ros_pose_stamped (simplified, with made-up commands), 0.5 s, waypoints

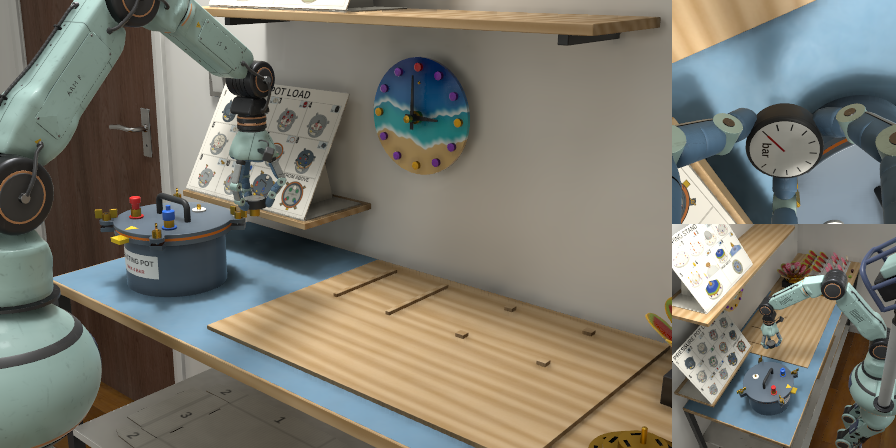R 542 47 203, 0 -1 -100, -62 78 0, 41, tips 0 -28 145, 25 15 146, -25 15 146. Base. Camera -556 -1195 658, 70 65 -29, 68 -74 0
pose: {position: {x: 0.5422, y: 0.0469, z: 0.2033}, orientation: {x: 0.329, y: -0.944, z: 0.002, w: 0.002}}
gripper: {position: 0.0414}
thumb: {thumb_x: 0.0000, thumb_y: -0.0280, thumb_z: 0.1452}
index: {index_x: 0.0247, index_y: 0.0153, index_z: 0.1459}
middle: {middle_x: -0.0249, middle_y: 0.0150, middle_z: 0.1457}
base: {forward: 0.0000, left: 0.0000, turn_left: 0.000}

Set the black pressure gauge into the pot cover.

pose: {position: {x: 0.5454, y: 0.1701, z: 0.2301}, orientation: {x: 0.614, y: -0.789, z: -0.001, w: 0.000}}
gripper: {position: 0.0265}
thumb: {thumb_x: 0.0000, thumb_y: 0.0084, thumb_z: 0.1238}
index: {index_x: -0.0194, index_y: -0.0114, index_z: 0.1084}
middle: {middle_x: 0.0185, middle_y: -0.0108, middle_z: 0.1088}
base: {forward: -0.0001, left: -0.0002, turn_left: 0.000}
